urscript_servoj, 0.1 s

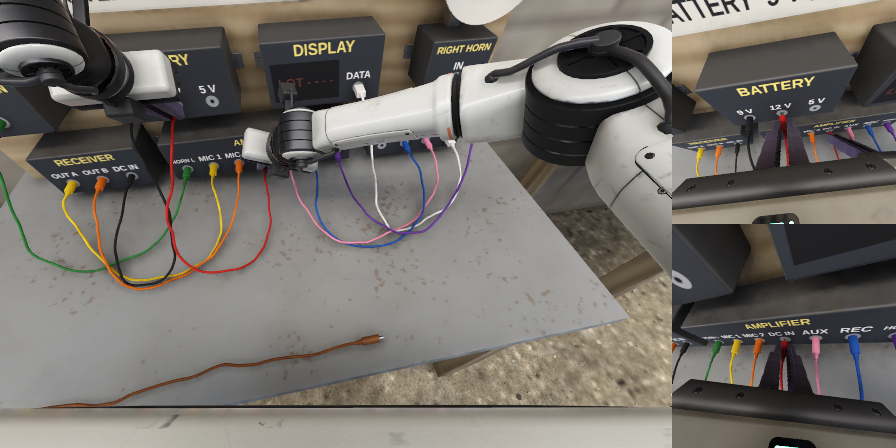R joints 94 -3 -117 70 -120 34 -82, 618 157 60, 57 42 -70, 16 -90 -41, 11. L joints 120 55 -117 115 -120 67 -102, 586 287 209, 70 13 -71, 18 -98 0, 12. Torso joints 319. Base. Head 0 54. Camera 142 -1 479, 59 0 -80, 0 -100 0
servoj([1.6487, -0.0605, -2.0433, 1.2300, -2.0867, 0.5941, -1.4252]) # right
rq_move(233) # right
servoj([2.0875, 0.9645, -2.0389, 2.0075, -2.0974, 1.1637, -1.7800]) # left
rq_move(232) # left
set_torso([0.319])
set_base([0.000, 0.000, 0.0000])
set_head([-0.0015, 0.9357])

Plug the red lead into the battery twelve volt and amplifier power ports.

servoj([1.6408, -0.0698, -2.0450, 1.1975, -2.0832, 0.5818, -1.4410]) # right
rq_move(255) # right
servoj([2.0824, 0.9635, -2.0389, 1.9978, -2.1125, 1.1539, -1.7785]) # left
rq_move(255) # left
